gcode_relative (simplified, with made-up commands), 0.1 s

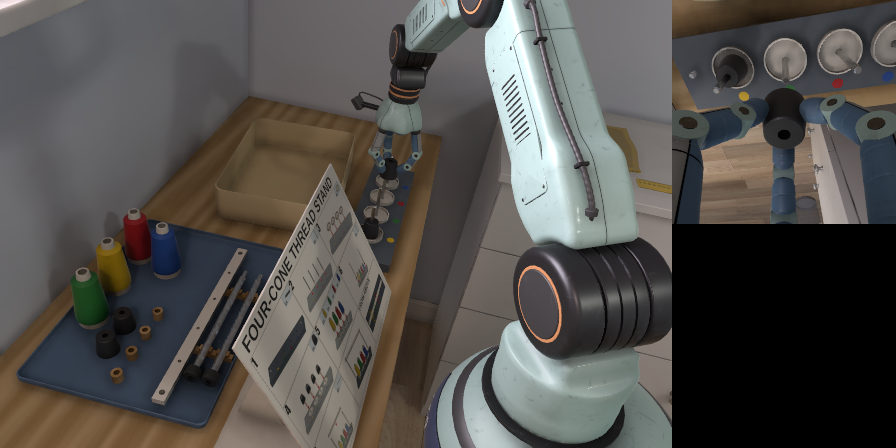R 253 -522 168, 0 1 -100, -63 -78 -1, 28, tips 0 -21 146, 19 11 146, -20 11 146. Base. Camera 185 462 751, 13 -78 -61, -96 -24 10

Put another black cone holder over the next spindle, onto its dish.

G91 G1 X0.0 Y0.0 Z0.0 A0.0 B0.0 C0.0 S12.9
